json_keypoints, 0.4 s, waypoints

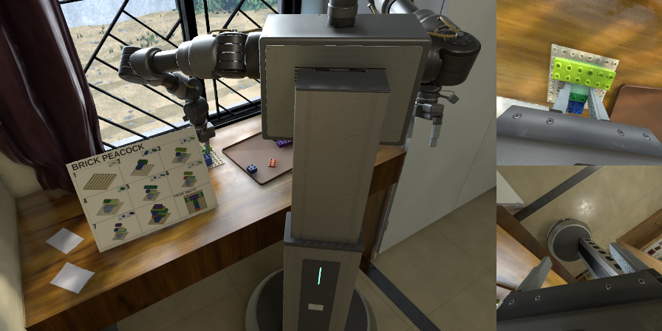R 250 -314 217, -35 1 -94, -87 -37 32, 110. L 334 479 45, 0 0 -100, 62 -79 0, 31. Base. Camera -810 65 924, 77 15 -63, 15 -99 -5
{"right": {"points": [292.7, -314.7, 329.0, 307.0, -289.6, 195.6, 194.0, -338.1, 237.7]}, "left": {"points": [334.6, 478.5, 164.7, 350.1, 458.6, 44.6, 318.8, 498.5, 44.7]}, "base": [0.0, 0.0, 0.000]}

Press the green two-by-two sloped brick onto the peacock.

{"right": {"points": [293.2, -314.3, 328.8, 307.4, -289.2, 195.4, 194.5, -338.0, 237.5]}, "left": {"points": [334.8, 478.7, 154.9, 340.8, 470.8, 34.9, 328.4, 486.5, 34.9]}, "base": [0.2, 0.0, 0.000]}
